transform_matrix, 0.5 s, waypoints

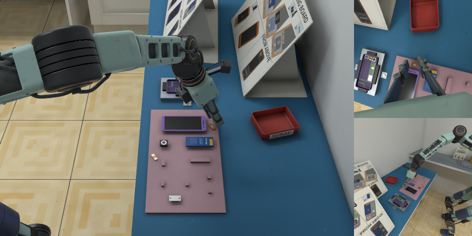R 687 194 849, 37 12 -92, 30 -95 -1, 29. Camera 430 -632 1692, 13 70 -70, 98 -18 0
matrix: 0.878 0.299 0.372 0.687 0.273 -0.954 0.124 0.194 0.392 -0.007 -0.920 0.849; gripper: 0.029

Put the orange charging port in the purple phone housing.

matrix: 0.878 0.299 0.373 0.690 0.273 -0.954 0.123 0.194 0.393 -0.006 -0.920 0.830
